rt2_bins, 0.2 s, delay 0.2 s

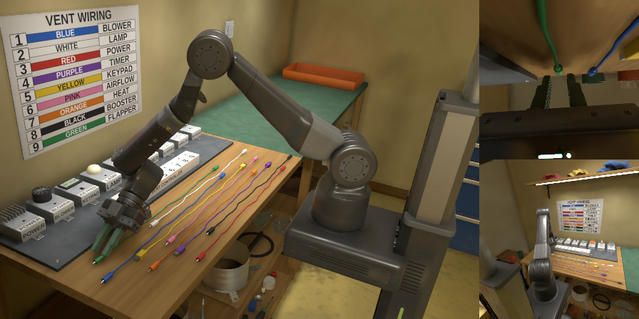R 559 372 30, 2 82 -57, -100 2 0, 23. Base. Camera -54 988 695, 35 -83 -43, -90 -42 7

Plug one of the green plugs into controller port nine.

0 128 128 126 128 128 128 201 128 128 128
